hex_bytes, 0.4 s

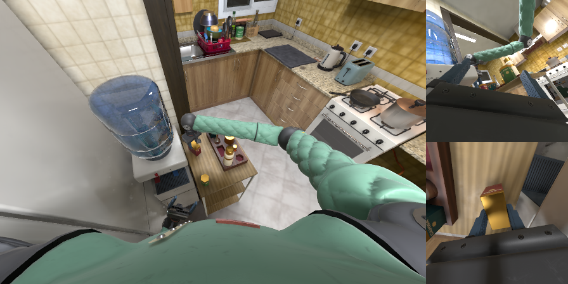R -124 749 518, 0 100 0, -69 0 -72, 42. L -148 815 187, 51 -73 45, 85 51 -12, 110. Base. Head -4 54. Camera 831, 0 81 58, 100 0 0

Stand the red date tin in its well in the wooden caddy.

88F785622800807873B57800800800800800800000800800800800800
